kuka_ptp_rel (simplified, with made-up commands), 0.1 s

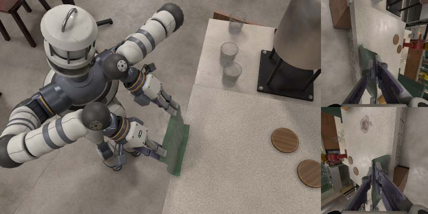R joints 152 17 90 80 -73 -71 -58, 485 46 1120, 51 41 -76, -60 -47 -65, 2. L joints 170 25 80 102 -75 -109 14, 394 160 1121, 51 39 -76, 60 48 65, 2. Torso joints 386. Camera 699 -71 1859, -40 25 -88, 61 79 -5

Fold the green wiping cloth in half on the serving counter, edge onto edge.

R: PTP_REL {A1 0.47, A2 -2.06, A3 0.58, A4 -4.71, A5 1.94, A6 -4.31, A7 -2.49}
R: GRIP(0.4)
L: PTP_REL {A1 -0.30, A2 -0.52, A3 0.98, A4 -3.40, A5 2.15, A6 -1.21, A7 -1.42}
L: GRIP(0.4)
